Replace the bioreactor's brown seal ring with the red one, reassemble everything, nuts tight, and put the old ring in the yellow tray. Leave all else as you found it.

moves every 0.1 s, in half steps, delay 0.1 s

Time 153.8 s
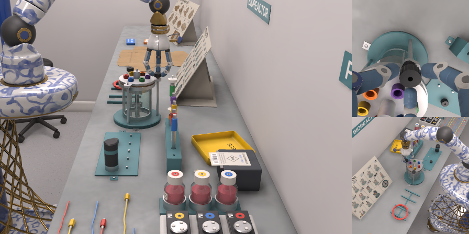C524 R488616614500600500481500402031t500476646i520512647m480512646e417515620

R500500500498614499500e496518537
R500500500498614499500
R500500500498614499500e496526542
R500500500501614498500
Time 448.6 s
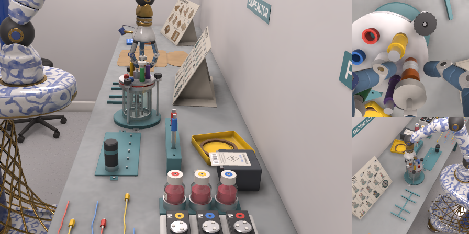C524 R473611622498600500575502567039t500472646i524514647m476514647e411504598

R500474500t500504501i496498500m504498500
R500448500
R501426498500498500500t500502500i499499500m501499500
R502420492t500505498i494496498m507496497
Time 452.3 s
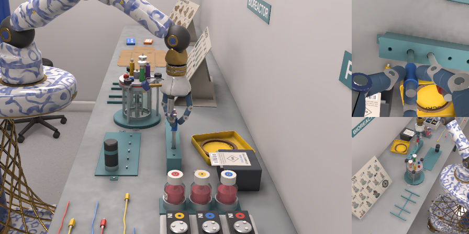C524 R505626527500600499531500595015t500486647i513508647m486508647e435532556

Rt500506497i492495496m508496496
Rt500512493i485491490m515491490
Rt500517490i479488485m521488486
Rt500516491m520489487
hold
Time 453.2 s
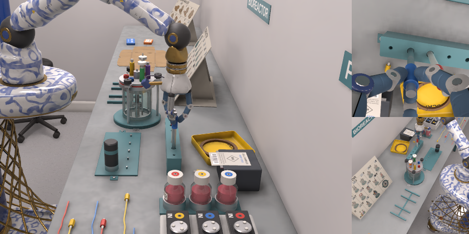C524 R505621527501600499531500595011t500487646i512507647m487507646e434530557

R495402504500508500500
R477402519500518500500
R457414537502526501500
R441428556502532501500
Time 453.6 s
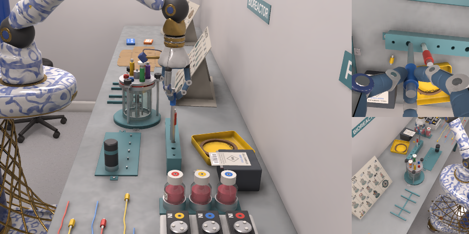C524 R500601531501600499542500591011t500487646i512507647m487507646e426519561

R435442569500534500500
R434452579499534502500
R435458585501534503500
R439462590502534501500
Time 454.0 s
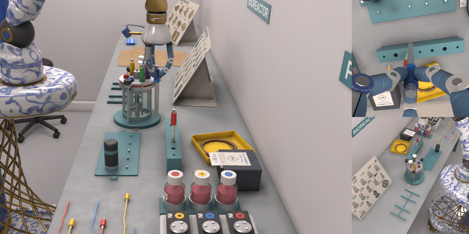C524 R486590546501600499563500578011t500487646i512507647m487507646e412504572

R443464592502534501500
R445466595501534503500
R451466597501534503500
R455468599502532501500
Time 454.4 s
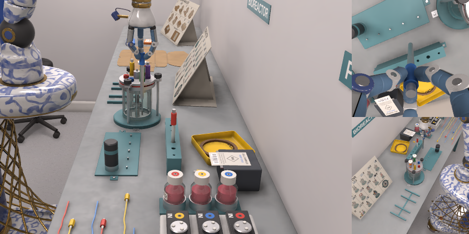C524 R474583566501600499580500560011t500487646i512507647m487507646e397497581

R458468601502532501500
R463470604502534501500
R469472605502534501500
R475480604499532502500
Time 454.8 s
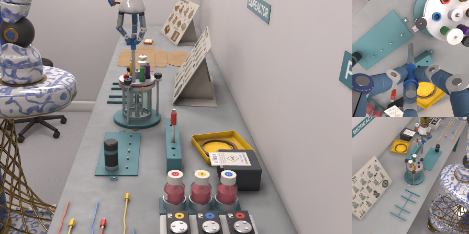C524 R466577587501600499592500538011t500487646i512507647m487507646e387493586

R482490599499530502500
R491508574502524501500
R496520542503516499500
R500516516
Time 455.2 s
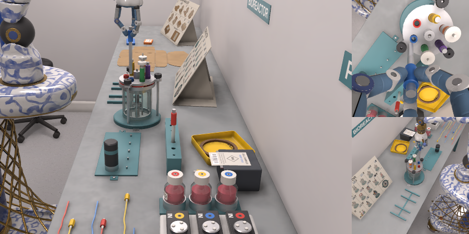C524 R463578603500600499598500521011t500487646i512507647m487507646e386493588

R500506504
hold
hold
hold
R501504498
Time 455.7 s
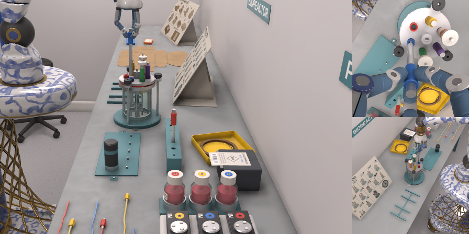C524 R463578604500600500598500521011t500487646i512507647m487507646e386493589

R501508498502500501500
R501508498
R500508500
R500510500
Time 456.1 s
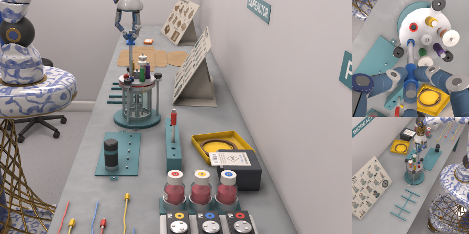C524 R463580604500600500598500521011t500487646i512507647m487507646e387494588

R500510500
R500508500
R500508500
hold
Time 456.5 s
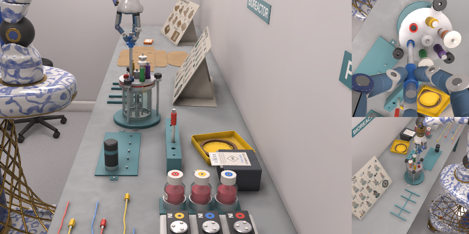C524 R463582604500600500598500521011t500487646i512507647m487507646e388494589

hold
hold
R500524500
R500554500
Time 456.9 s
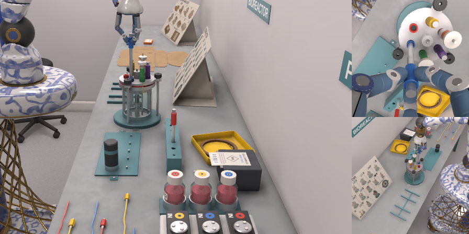C524 R463584604500600500598500521011t500487646i512507647m487507646e389494589

R500576500
R500584500
R498584499
R498578499
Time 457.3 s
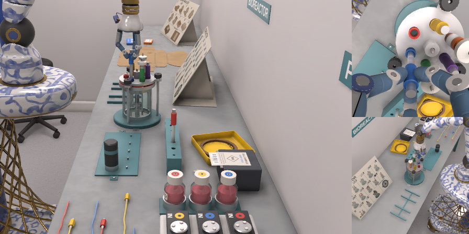C524 R463602604499600500598501521011t500487646i512507647m487507646e396496590

R498558499
R499538502
R499516502
R500504500
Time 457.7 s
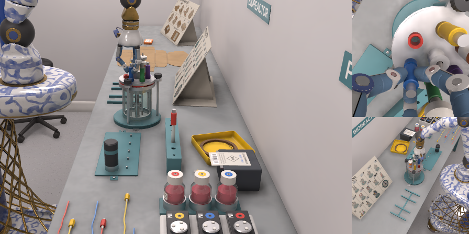C524 R463611604500600500598500521011t500487646i512507647m487507646e401498590

hold
hold
Rt500512494i484490490m516491490
Rt500505498i494496497m506496497
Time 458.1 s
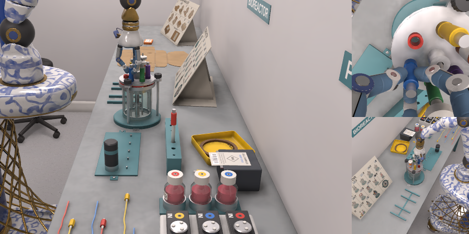C524 R463611604500600500598500521012t500487646i512507647m487507646e401498590

Rt500499500i501500500m499500500
Rt500499500i501501500m499501500
Rt500499500i501501500m499501500
Rt500498499i501501499m499501499
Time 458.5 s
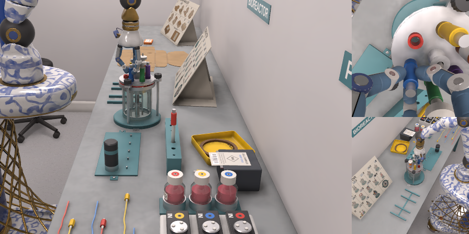C524 R463611604500600500598500521016t500485647i514508647m485508647e401498590

Rt500495499i504502499m496502499
Rt500492500i506503500m494504500
Rm495503500
Rm498502500
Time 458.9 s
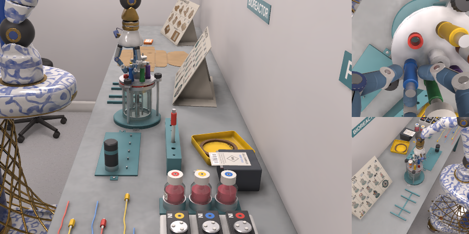C524 R463611604500600500598500521028t500478647i518511647m480511646e401498590

Rt500499500
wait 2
R500476500
R501450498502498501500
R507430485502490501500
